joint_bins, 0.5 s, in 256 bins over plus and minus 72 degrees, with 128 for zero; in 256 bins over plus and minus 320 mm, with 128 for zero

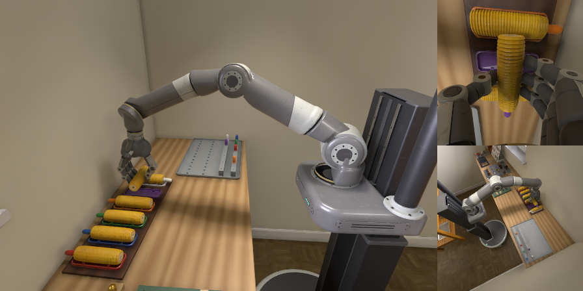R joints 16 57 8 58 -28 73 -26, 778 -150 110, 5 0 -100, 100 -5 5, 38, tips 0 -32 176, 30 29 178, 0 29 178, -30 29 178. Torso joints 810. Base. Camera 413 692 660, 4 -90 -43, -100 -4 1

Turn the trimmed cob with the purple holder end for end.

138 131 146 125 112 134 45 39 128 128 128 128 128 128 128 128 128 128 128 128 128 128 128 128
